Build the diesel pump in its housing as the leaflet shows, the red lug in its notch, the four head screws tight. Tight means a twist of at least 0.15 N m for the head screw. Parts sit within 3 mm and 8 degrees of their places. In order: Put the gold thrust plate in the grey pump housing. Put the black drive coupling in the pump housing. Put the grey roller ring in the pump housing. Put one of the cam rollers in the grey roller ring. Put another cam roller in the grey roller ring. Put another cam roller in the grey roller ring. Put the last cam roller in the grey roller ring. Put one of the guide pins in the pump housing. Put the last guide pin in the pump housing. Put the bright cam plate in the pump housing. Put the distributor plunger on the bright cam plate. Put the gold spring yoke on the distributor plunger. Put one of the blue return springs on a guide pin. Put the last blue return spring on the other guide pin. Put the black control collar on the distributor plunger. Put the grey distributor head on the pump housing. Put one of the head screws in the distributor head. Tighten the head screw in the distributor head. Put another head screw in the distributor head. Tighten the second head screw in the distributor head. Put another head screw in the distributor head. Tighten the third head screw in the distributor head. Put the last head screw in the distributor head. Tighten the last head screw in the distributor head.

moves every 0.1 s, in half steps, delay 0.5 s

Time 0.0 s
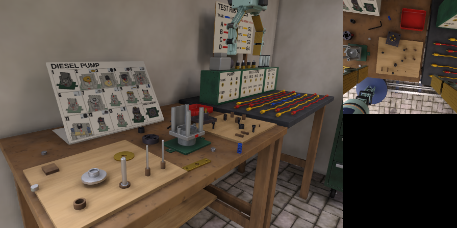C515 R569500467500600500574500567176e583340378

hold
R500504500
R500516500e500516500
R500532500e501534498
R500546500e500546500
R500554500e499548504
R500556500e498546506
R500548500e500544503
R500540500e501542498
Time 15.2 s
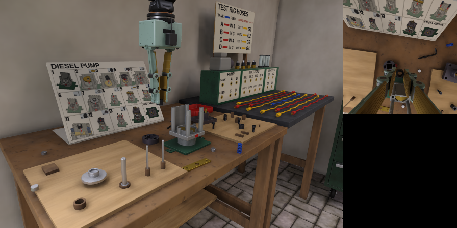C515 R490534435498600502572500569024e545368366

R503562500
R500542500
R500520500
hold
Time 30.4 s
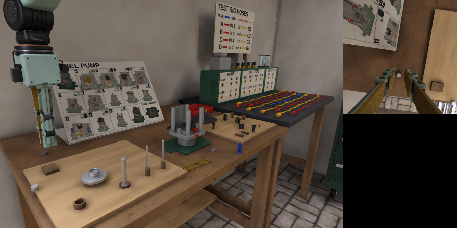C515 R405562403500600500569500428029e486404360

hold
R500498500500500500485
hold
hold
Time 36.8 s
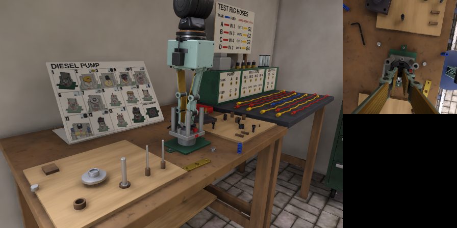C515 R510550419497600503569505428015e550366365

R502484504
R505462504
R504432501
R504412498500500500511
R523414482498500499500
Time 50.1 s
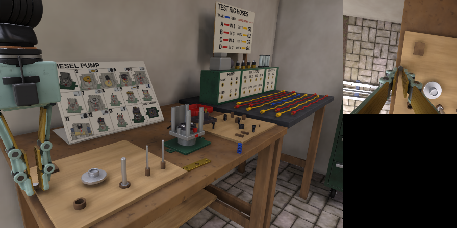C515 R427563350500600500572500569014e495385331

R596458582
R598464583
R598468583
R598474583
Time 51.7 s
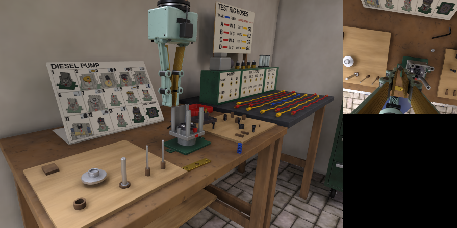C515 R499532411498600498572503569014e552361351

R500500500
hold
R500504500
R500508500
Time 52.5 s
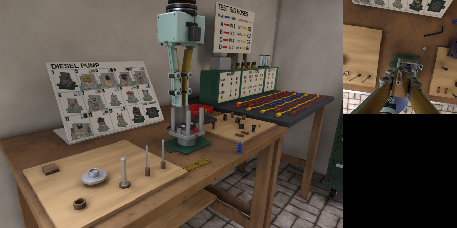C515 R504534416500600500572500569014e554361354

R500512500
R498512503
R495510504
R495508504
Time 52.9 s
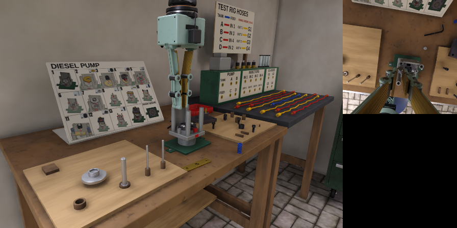C515 R505535415500600500572500569015e553362355

R498504503
hold
hold
R508500506
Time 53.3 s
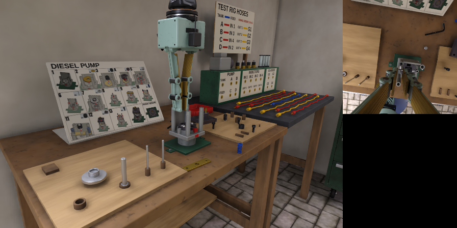C515 R505538415500600500572500569015e552362356

R518502513
R530508524
R533516529
R524532522500498500500
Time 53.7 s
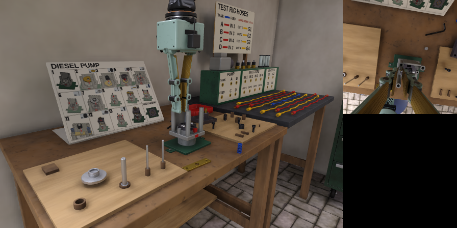C515 R504538416500600500572500569015e551363357

R507544507
R498544503
R496530502
R498518503
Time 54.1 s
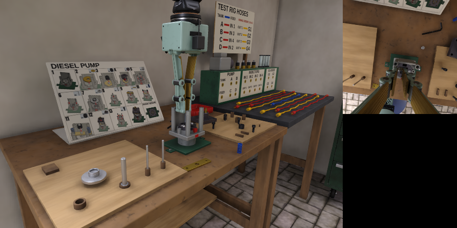C515 R508540419500600500572500569015e553363359

R499512502
hold
hold
R500502500500500500503
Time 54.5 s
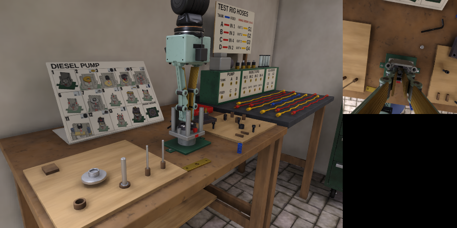C515 R510548421500600499571501570015e550367366

hold
R500498500
R502484497
R505462496
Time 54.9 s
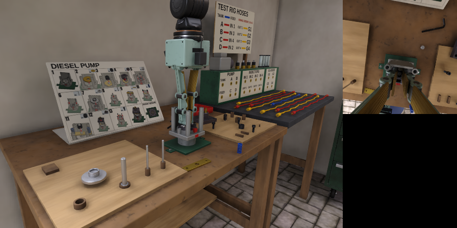C515 R510550422500600500572500570015e549368367

R504432498
R499414504500500500511
R493422537
R487448572
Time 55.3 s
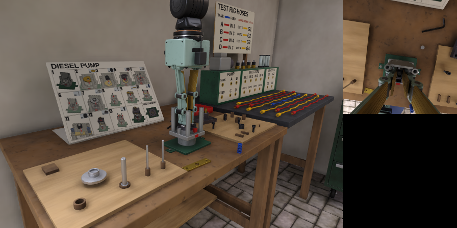C515 R510549422500600500571500570018e549368367

R482500600
R481546609498502499500
R481584605
R484598587
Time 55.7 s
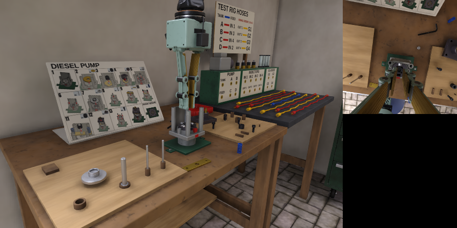C515 R510534422499600501571500570018e555362359

R490596562
R492590541
R497568518
R500546507
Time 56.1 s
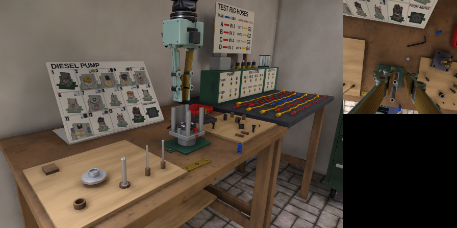C515 R507536443500600498572501569029e553368369

R502522501
hold
hold
hold
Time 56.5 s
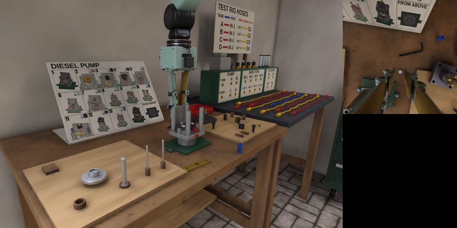C515 R505556455500600498572501569029e544381388

R500514500
R500524500
R499530502
R498526499
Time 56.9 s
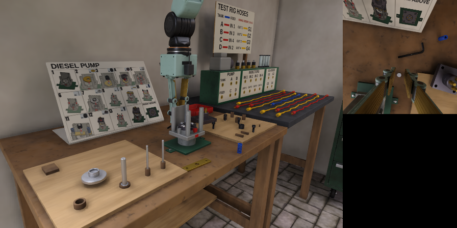C515 R505560455500600500572500569029e543384391

R498522499
R500516500
R500508500
hold
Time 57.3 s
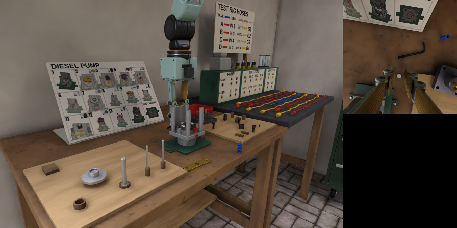C515 R505563455500600500572500569029e542385392

R500500500
R500498500500500500485
R500500500
hold
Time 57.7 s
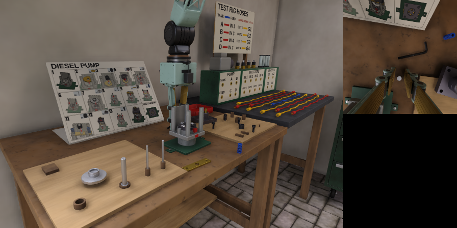C515 R505567455500600500572500569029e540388395

hold
hold
hold
R500480500
R501456498
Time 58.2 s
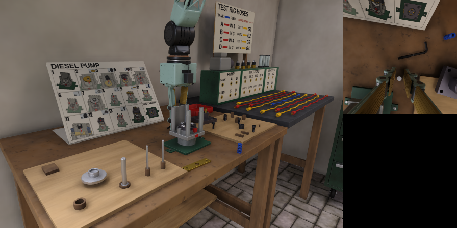C515 R504567455500600500572500569020e540388395

R503420492
R507398483
R517382463
R525388444
R534406421
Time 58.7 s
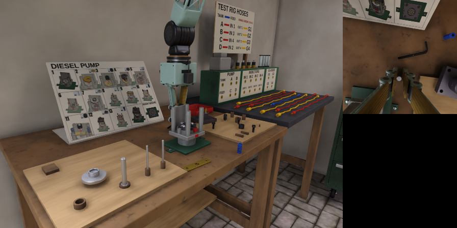C515 R504566455500600500572500569014e541387394

R541426406
R540460403
R536490415
R524516446
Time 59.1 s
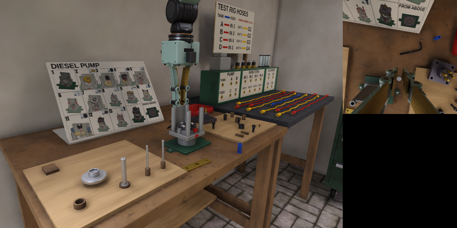C515 R506546451499600501572500569015e548375381

R513524472
R503520492
R501508498
hold
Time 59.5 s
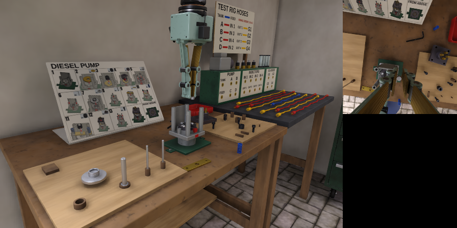C515 R514530433499600502572499569014e559362360

hold
R500504500
R498508499
R497510500
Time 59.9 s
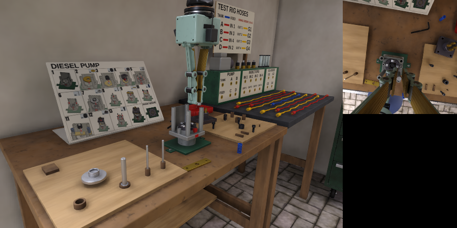C515 R517534425500600501572500569014e560361358

R499510502
R499510502
R499510502
R501510498
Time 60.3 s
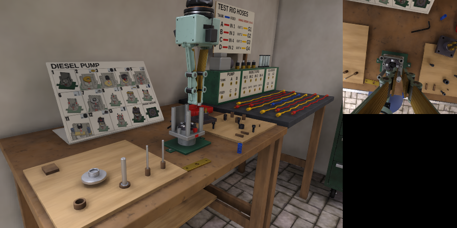C515 R518534425500600500572500569014e560361359

R502510497
R504510495
R504508495
R505504496
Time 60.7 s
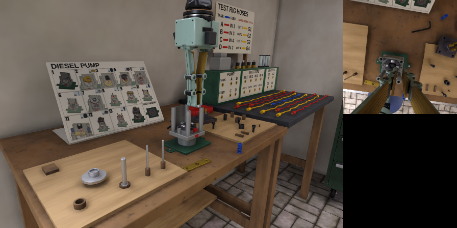C515 R517536425500600500572500569015e559362360

hold
hold
R492502494
R481504489
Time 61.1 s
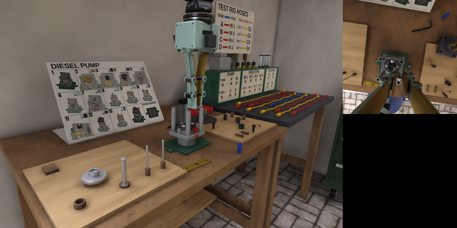C515 R517538425500600500572500569015e558363361

R471510479
R471516472
R481532479
R493544493
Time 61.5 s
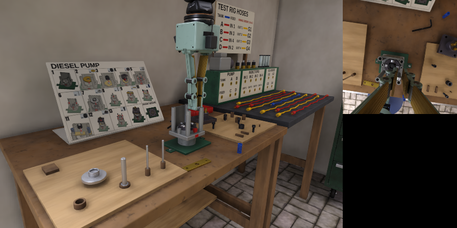C515 R518538425500600500572500569015e558363361

R501542498
R504528498
R504516495
R501512498
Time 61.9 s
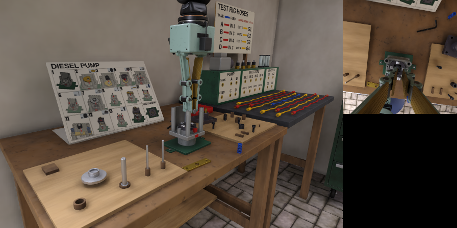C515 R513540421500600500572500569015e554363361

R500506500
hold
hold
hold
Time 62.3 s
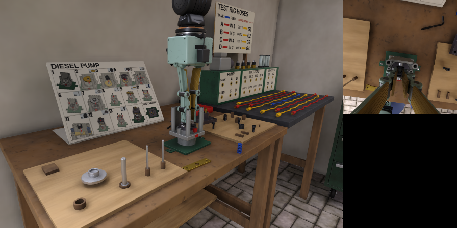C515 R512548419500600500572500569015e550367365

R500500500500498500503
hold
R499492502
R498474503
R498450503
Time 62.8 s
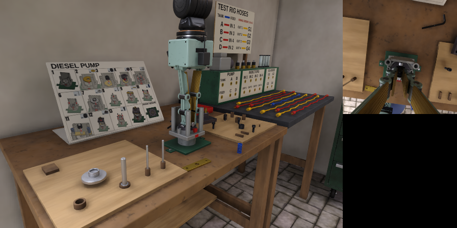C515 R512550419500600500572500569015e550367366

R499424502
R491418481
R475430450
R459458416500502500504
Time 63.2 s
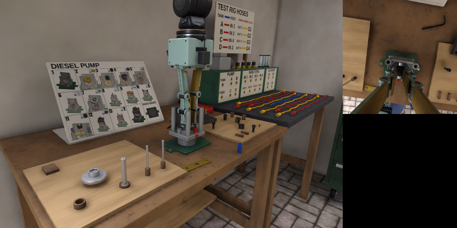C515 R512549420500600500571500570018e550367366

R450488395
R444510386498500499500
R444524383496500499497
R450532395
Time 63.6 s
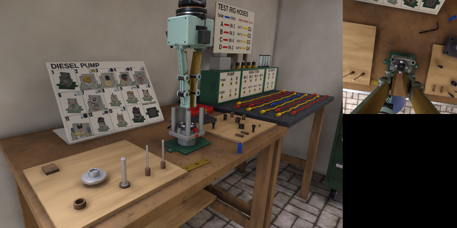C515 R511533417499600500572500570018e557361356

R460536412
R471538437
R484532461
R491524481
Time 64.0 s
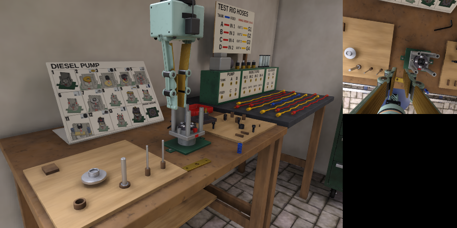C515 R500531396501600502572498569022e555357342

hold
R500502497
hold
hold
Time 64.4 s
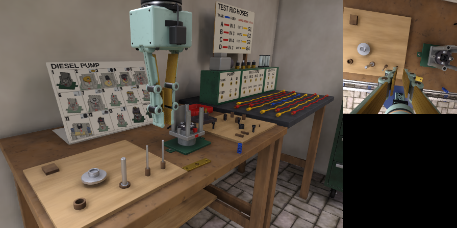C515 R492538380501600502572498569019e548358337

R500516500
R500534500
R498544499
R498540499
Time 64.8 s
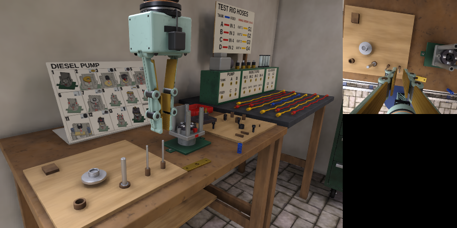C515 R491541378500600500572500569019e546359338

R501530498
R500522500
R500508500502500501500
hold
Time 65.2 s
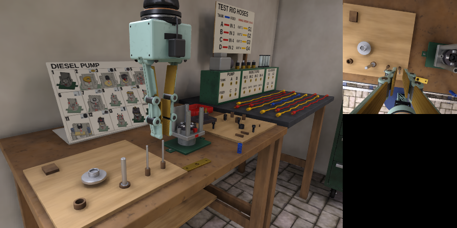C515 R491545378500600500572500569019e543360340

hold
R500500500500500500481
hold
hold
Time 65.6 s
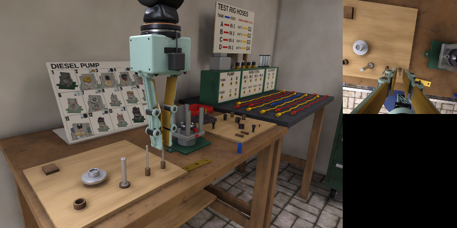C515 R491551377500600500572500569019e538363344

hold
hold
hold
hold
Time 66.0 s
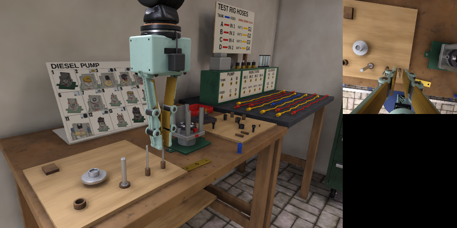C515 R491551378500600500572500569014e538363344

hold
R500484500
R502462504
R508436520
R513426544
R525432575
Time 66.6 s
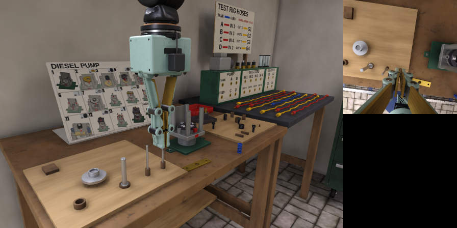C515 R491551378500600500572500569003e538363344

R532450602
R536470617
R536482617
R534498601
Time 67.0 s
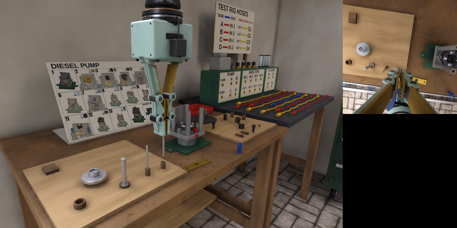C515 R492542380499600500572500569003e544360341

R527512579
R514526545
R506528516
R502520501
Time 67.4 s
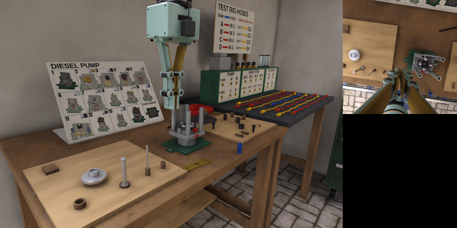C515 R499532401498600498572503569003e553358345

hold
hold
hold
hold
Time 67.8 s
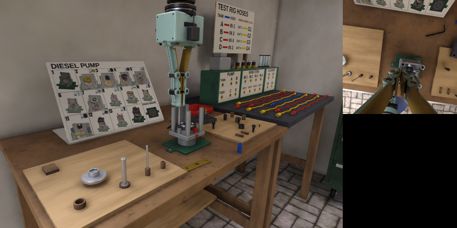C515 R503534415499600498572502569003e553362355

R500504500
R500506500
R500508500
R501510498
R500510500
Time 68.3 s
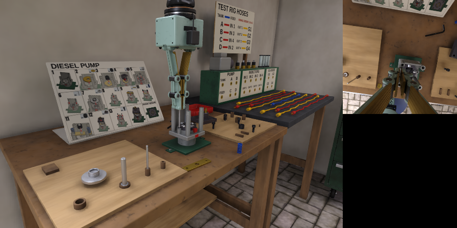C515 R503536415500600500572500569003e552362355

R500510500
R500508500
R500510500
R500510500
